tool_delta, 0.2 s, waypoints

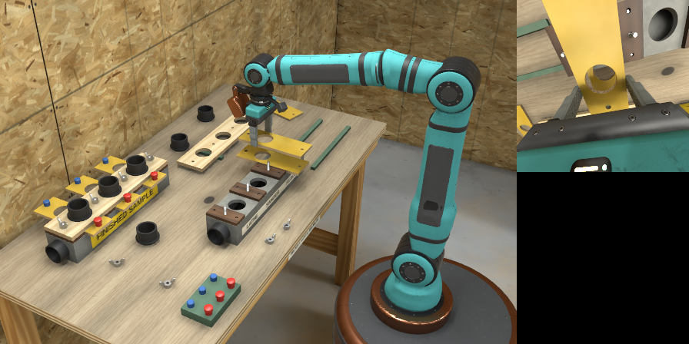R 3 1012 1711, 0 100 0, -50 0 -86, 78. Base. Camera 1157, 0 56 83, 100 1 0

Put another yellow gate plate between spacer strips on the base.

R495569501499500499490 B500500500
